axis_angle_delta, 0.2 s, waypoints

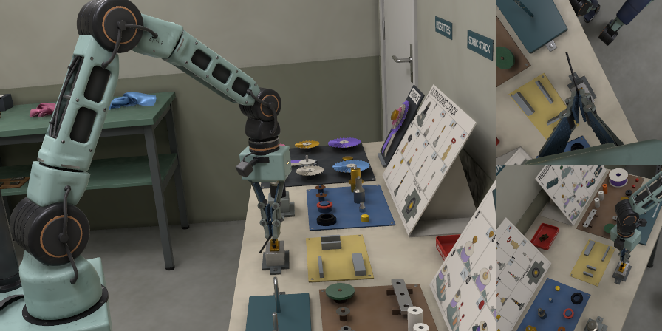R 467 154 85, 0 0 -100, -83 55 0, 3. Base. Camera 131 -1048 646, 23 92 -31, 96 -27 -10

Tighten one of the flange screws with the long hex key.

position: 0.2 -0.1 0.0; rotation: 0.00 0.00 1.00 29.0; gripper: 0.0
